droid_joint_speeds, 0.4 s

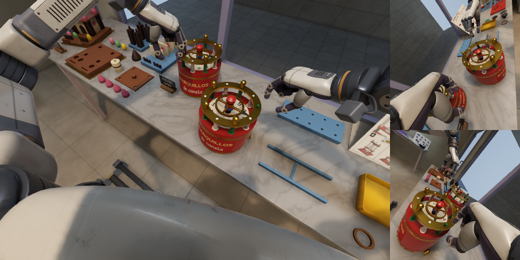R joints 101 66 -94 130 82 -40 21, 463 -117 235, 16 24 -96, 62 73 28, 20, tips 15 23 124, 15 71 126, 7 43 74, -10 40 66, -22 40 59. L joints 85 55 -64 96 105 -78 -23, 547 217 271, 0 0 -100, -42 91 0, 37, tips 15 -21 124, 24 -73 126, 6 -73 125, -10 -40 66, -21 -39 59. Torso joints 631. Camera 118 18 550, 53 14 -84, 26 -97 0

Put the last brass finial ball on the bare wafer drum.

[-0.38, 0.07, -0.09, -0.12, -0.56, -0.03, 1.54, 0.79, 0.000, 0.000, 0.000, 0.000, 0.000, 0.000, 0.000, 0.000, 0.000, 0.000, 0.000, 0.000, 0.000, 0.000, 0.000, 0.00, 0.00, 0.00, 0.00, 0.00, 0.00, 0.00, 0.62, 0.000, 0.000, 0.000, 0.000, 0.000, 0.000, 0.000, 0.000, 0.000, 0.000, 0.000, 0.000, 0.000, 0.000, 0.000, 0.000]
